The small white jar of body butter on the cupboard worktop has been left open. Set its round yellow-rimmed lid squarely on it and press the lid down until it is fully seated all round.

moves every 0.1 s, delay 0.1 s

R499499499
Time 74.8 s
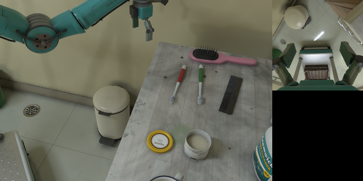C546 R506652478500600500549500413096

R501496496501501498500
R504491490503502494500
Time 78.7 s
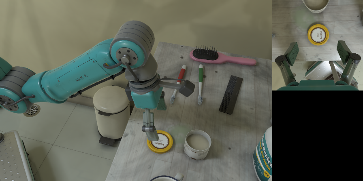C546 R515635353526596493473500404086

R503528498
R501526499
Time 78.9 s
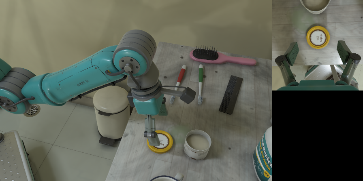C546 R516641353526596493473500404086

R500520500
R499512500
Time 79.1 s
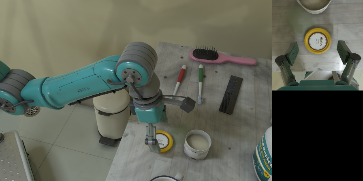C546 R516647353526596493473500404086

R499507500
R499503500
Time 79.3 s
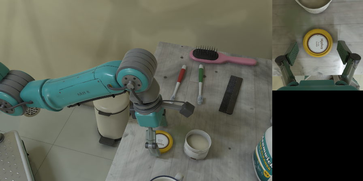C546 R516650353526596493473500404086

hold
hold
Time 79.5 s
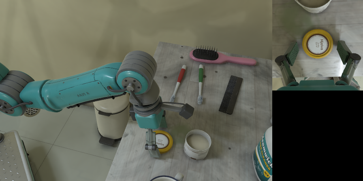C546 R516652353526596493473500404086

R499498500500500500460
R499498500500500500460
R499498500500500500460
hold
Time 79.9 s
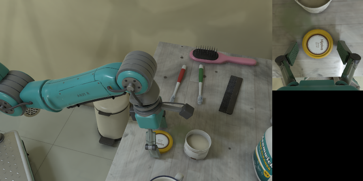C546 R517652353526596493473500404086

hold
R498499500500500500460
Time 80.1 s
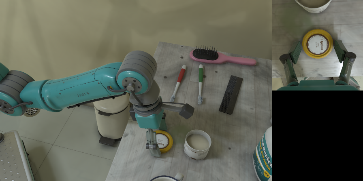C546 R517651353526596493473500404071

R498499500500500500490
R499499500500500499490
